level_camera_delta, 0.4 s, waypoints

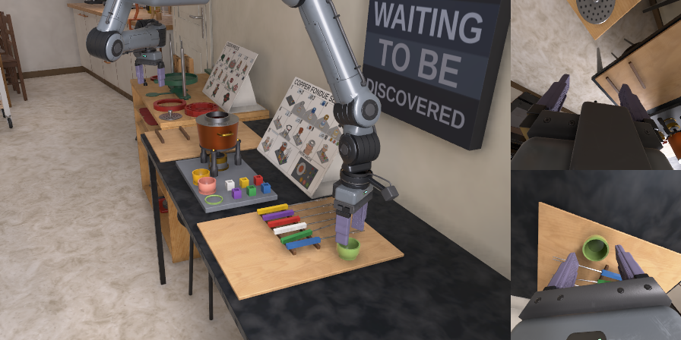R 221 558 897, 0 100 0, -61 0 -79, 69. L -421 438 1837, 0 100 0, 90 0 -44, 94. Base. Camera 633, 0 41 91, 100 -1 0

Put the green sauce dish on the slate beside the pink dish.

R500534500 L500500500 B500500500
